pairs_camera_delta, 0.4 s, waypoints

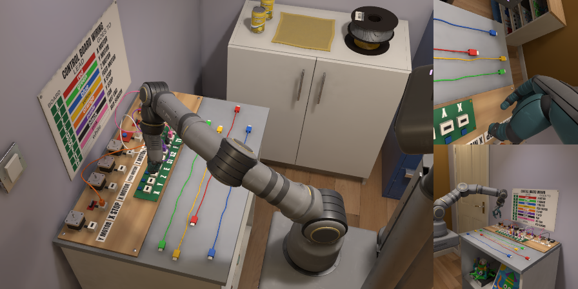R -185 57 1231, -32 51 80, 21 86 -46, 15, tips 12 20 105, 13 59 105, 5 36 62. Base. Camera 1960, 0 -68 -74

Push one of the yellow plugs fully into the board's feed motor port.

position x=+94 y=-69 z=+62 rotation rx=+13.3 ry=+3.8 rz=-25.4 grip=-1 thumb thumb_x=-1 thumb_y=-1 thumb_z=+0 index index_x=+0 index_y=-1 index_z=+0 middle middle_x=+0 middle_y=+0 middle_z=+0 | base forward=+0 left=+0 turn_left=+0.0
